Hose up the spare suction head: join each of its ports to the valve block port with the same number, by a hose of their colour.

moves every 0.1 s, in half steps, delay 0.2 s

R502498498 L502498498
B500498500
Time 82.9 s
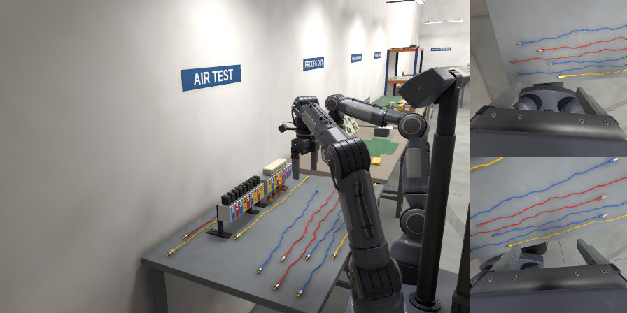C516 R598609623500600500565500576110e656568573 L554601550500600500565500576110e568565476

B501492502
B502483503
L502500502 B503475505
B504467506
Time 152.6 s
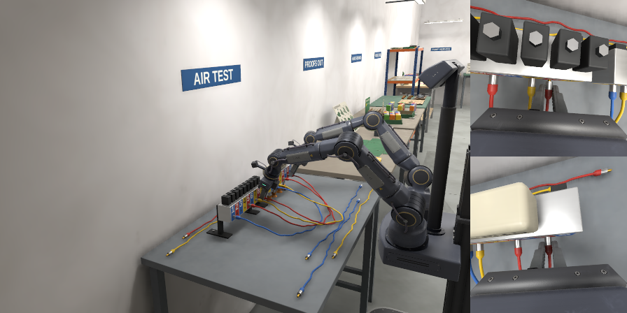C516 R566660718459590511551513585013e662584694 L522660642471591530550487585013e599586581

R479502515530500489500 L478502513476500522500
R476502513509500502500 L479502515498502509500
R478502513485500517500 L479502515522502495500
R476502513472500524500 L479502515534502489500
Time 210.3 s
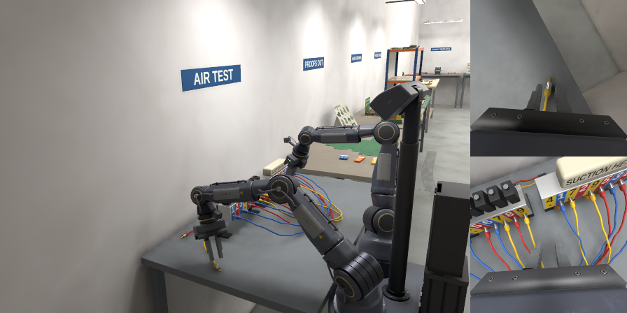C516 R553638646470591530571500571024e642578598 L474674539519591463412500453024e534606530

L500530500500508500500
L502524498
L502518498
hold
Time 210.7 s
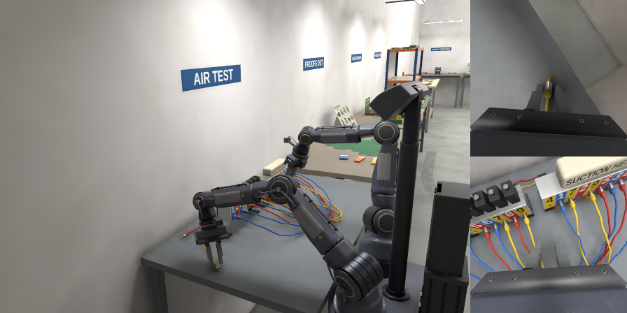C516 R553638646470591530571500571024e642578598 L474681539517591461408500461024e534607532

L502502498
hold
hold
R502498498500500500509 L502502498500500500476
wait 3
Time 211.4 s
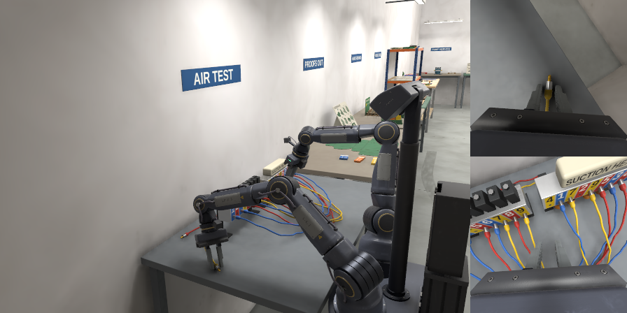C516 R553638646470591530571500571024e642578598 L474683539516591461408500461024e534608532

L500502498
hold
R499500494 L501490496
R493502487 L503466495
R490502480500498500500 L507436492498508500500
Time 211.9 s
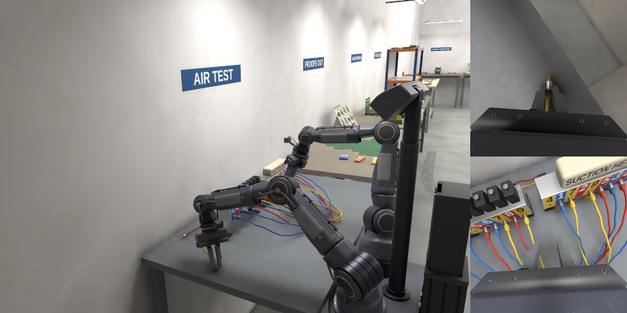C516 R553638646470591530571500571033e642578598 L474683539517591461408500461013e534608532

R488504472 L510416488496520501500
R485506466500496500500 L515410483493530504500
R481508461 L516410480491534504500
R479510459500496500500 L514416481490536502500
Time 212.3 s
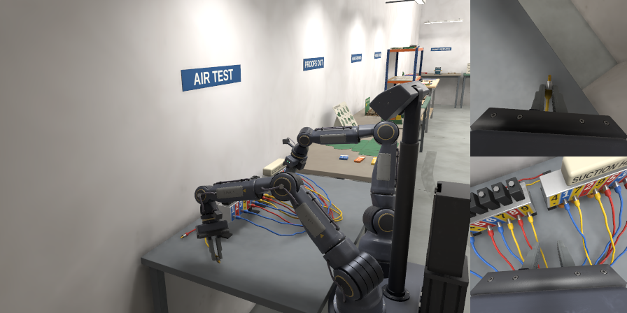C516 R551639643470591529570500571033e642578598 L475672538513590459405499468013e537603530

R476510456500496500500 L512420481490538502500
R473510453500496500500 L514416481491538504500
R475510452500496502500 L516416480491538504500
R476512454500496502500 L515416483490538502500
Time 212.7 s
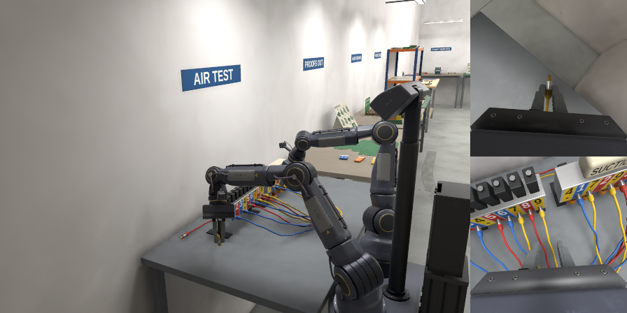C516 R546641635469591528568500573033e639578597 L478654534499587451400495495013e547593526

R476512454500496500500 L513416483490536502500
R476510454500494500500 L513418483491536504500
R475510452 L515418483491538504500
R476510454500496500500 L515418484490538502500
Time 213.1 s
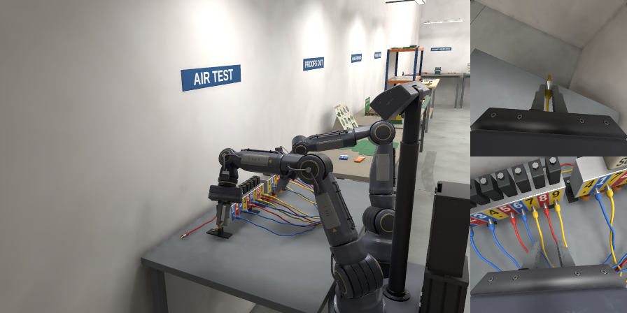C516 R540644625468591528566500575033e635577596 L481635530482584448403494523013e557585518

R476510454500496500500 L515416484490538502500
R476510454500496500500 L513416485489536504500
R476510454500496500500 L515416484489536506500
R476510454500496500500 L516412486489536506500
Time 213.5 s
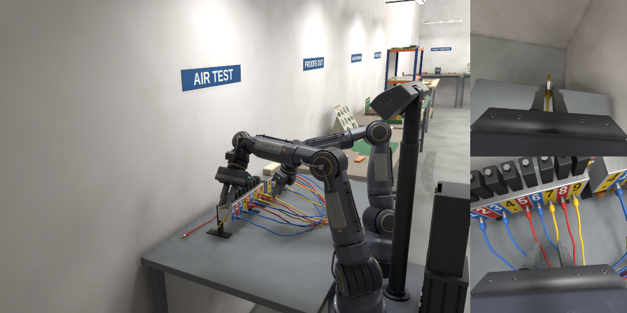C516 R535646615467591527563500577033e630577595 L483618527465579450414494551013e565579508

R476512454500496500500 L517408484490536508500
R476510454500494502500 L517404484490536510500
R476510454 L517402484490534512500
R476510454500496500500 L517396484489532517500e520494459
